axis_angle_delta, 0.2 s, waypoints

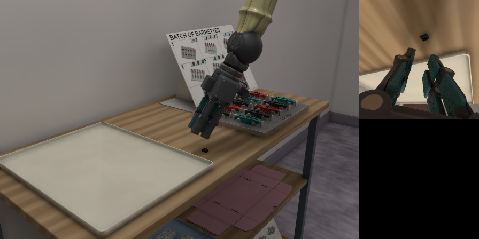R 588 -181 73, 33 32 -89, -68 73 1, 25. Base. Camera 157 535 411, 53 -77 -35, -82 -57 -1

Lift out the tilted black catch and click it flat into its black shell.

position: 0.3 0.1 0.0; rotation: -0.37 0.46 -0.80 11.8
base: 0.0 0.0 0.0
